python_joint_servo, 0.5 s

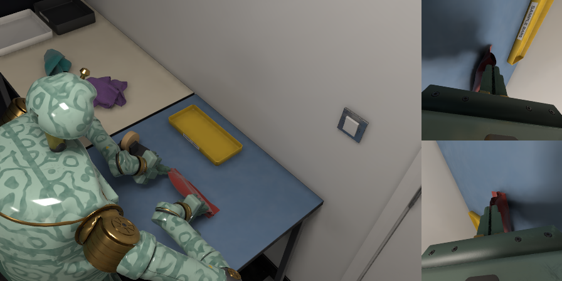R joints 59 41 -95 127 25 -98 33, 454 -120 61, 77 9 -63, -63 -1 -78, 2. L joints 54 36 -90 126 26 -102 33, 448 92 60, 77 -10 -63, 64 2 77, 2. Torso joints 287. Base. Camera -96 -734 1282, 46 51 -73, 78 -63 5
right.servo_j([1.030, 0.713, -1.658, 2.222, 0.437, -1.711, 0.579])
right.gripper.move(0.002)
left.servo_j([0.946, 0.625, -1.578, 2.196, 0.446, -1.778, 0.578])
left.gripper.move(0.002)
torso.move(0.287)
base.move(0.000, 0.000, 0.000)

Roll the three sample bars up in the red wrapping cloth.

right.servo_j([1.039, 0.739, -1.620, 2.280, 0.815, -1.741, 0.546])
right.gripper.move(0.000)
left.servo_j([0.928, 0.617, -1.508, 2.234, 0.840, -1.847, 0.564])
left.gripper.move(0.000)
